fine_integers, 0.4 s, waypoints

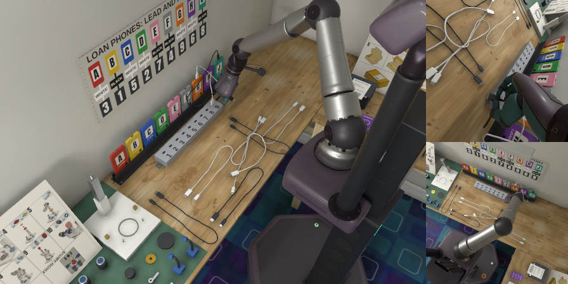R 577 -74 89, 28 -30 -91, -17 92 -35, 4, tips 18 33 106, 18 59 108, 6 45 63, -10 43 56, -22 42 51. Base. Camera -175 811 1168, 45 -47 -76, -72 -69 0
57658,-7369,8919,-3241,28329,-4905,415,1768,3284,10638,1809,5940,10818,624,4456,6262,-1004,4302,5637,-2172,4166,5136,0,0,0

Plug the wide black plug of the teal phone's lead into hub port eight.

60424,-2348,9091,-3542,22973,-2579,0,1798,3975,10327,1945,5145,10421,622,4458,6251,-1015,4330,5620,-2133,4166,5136,0,0,0
